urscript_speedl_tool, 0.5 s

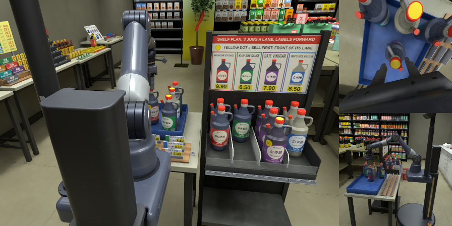R -115 405 1185, 0 100 0, 43 0 -90, 52. Base. Camera 642, -1 44 90, 100 2 0

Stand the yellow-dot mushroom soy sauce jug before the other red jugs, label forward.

speedl(in_tool([0.001, -0.001, 0.030, 0.00, 0.00, 0.00]), a=5)
rq_move(135)
set_base([0.000, 0.000, 0.000])
